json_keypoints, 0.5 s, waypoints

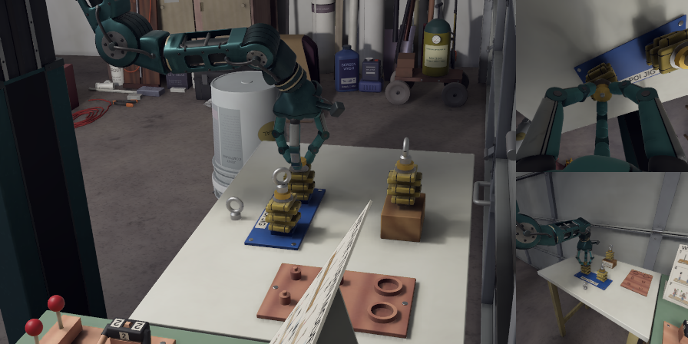R 493 144 95, -1 -1 -100, -66 -75 1, 23, tips 0 -19 152, 18 10 152, -17 10 152. Base. Camera 1071 -977 647, -47 78 -42, 87 49 -5
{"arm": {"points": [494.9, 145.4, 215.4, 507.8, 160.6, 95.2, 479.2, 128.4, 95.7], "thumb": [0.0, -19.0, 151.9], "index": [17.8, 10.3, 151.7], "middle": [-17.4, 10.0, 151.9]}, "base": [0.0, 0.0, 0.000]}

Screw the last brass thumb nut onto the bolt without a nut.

{"arm": {"points": [495.0, 145.6, 214.3, 507.7, 151.4, 94.3, 482.5, 139.0, 94.3], "thumb": [1.0, -9.9, 148.0], "index": [3.7, 2.2, 144.7], "middle": [-4.5, 6.1, 145.9]}}
